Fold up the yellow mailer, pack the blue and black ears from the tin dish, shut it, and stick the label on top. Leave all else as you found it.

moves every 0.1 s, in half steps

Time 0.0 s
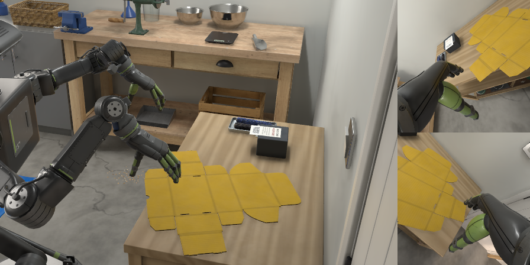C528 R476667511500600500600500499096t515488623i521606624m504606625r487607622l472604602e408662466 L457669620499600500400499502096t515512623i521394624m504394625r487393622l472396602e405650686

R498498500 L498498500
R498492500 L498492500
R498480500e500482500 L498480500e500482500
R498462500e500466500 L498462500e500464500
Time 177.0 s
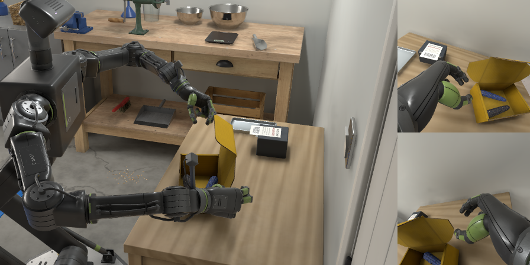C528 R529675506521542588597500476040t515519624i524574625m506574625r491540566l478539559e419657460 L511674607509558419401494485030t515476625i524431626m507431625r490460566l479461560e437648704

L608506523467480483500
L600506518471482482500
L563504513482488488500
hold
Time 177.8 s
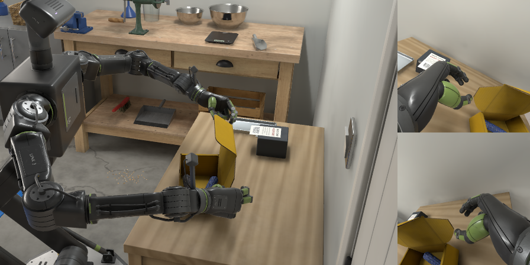C528 R529675506521542588597500476040t515519624i524574625m506574625r491540566l478539559e419657460 L528675610522543412403500475030t515476625i524431626m507431625r490460566l479461560e440656700

R499498518t500503500i500498500m500499500 L500498484t500503500i500497500m500497500
R497496549t501510499i499495499m500496499r499501498l500500499 L500498456
R497496565t500504500i500498500m500498500r499500500l501500500 L499498437
R497498563t500499500r500500501 L499498437
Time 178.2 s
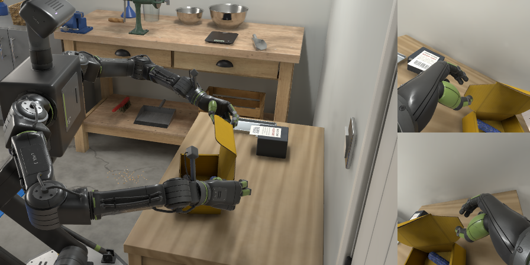C528 R529674515521542588597500476031t515525624i523571625m506572625r490540565l479539559e420657461 L529675600522543412403500475036t515479625i524428626m507428625r490460566l479461560e444659696

R497498547i500502500l500500501 L498498456
R498498525i500501500 L497498480
hold
hold
R498496500
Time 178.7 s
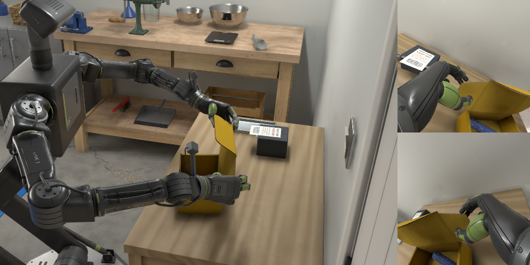C528 R529675520521542588597500476036t515522624i524572625m506572625r490540566l478539560e421656461 L528675596522543412403500475036t515479625i524428626m507428625r490460566l479461560e447662692

hold
hold
R498496498
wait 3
Rt500505500i500495500m500495500 Lt500493500i500506500m500505500
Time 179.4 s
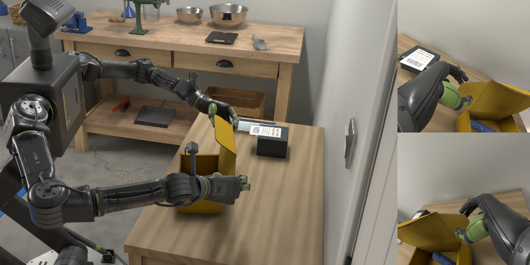C528 R529674519521542588597500476036t515522624i524572625m506572625r490540566l478539560e421656461 L529675596522543412403500475036t515479625i524428626m507428625r490460566l479461560e447662692

hold
Ri500495500m500495500 Lt500493500i500507500m500505500
Rt500504500i500495500m500495500 Lt500494500i500507500m500505500
Ri500495500m500495500 Lt500495500i500507500m500505500
